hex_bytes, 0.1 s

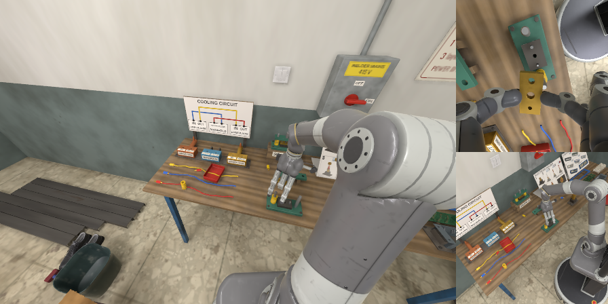R 272 582 486, 0 100 0, -59 0 -81, 26, tips 0 -27 159, 30 102 174, 0 22 160, -30 94 176. Base. Camera 746, 0 63 78, 100 0 0

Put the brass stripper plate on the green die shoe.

8198028027FD7FE7C2ED8800800800800800800800800800800800800800800800
